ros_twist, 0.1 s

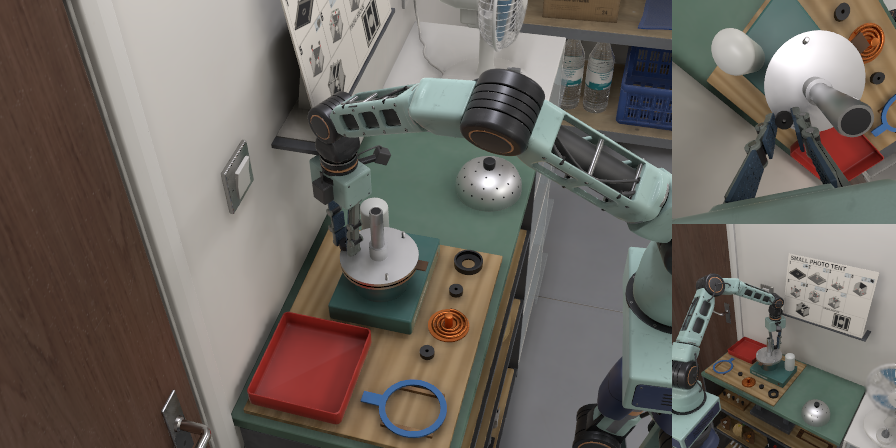R 587 -116 1001, 1 1 -100, -80 60 0, 25. Base. Camera 257 1007 2188, 21 -68 -70, -97 -22 -8

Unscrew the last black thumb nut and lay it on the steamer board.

twist: {linear: {x: 0.000, y: 0.000, z: 0.000}, angular: {x: -0.08, y: -0.01, z: 2.20}}
gripper: {position: 0.000}
cmd_vel: {linear: {x: 0.000, y: 0.000}, angular: {z: 0.00}}
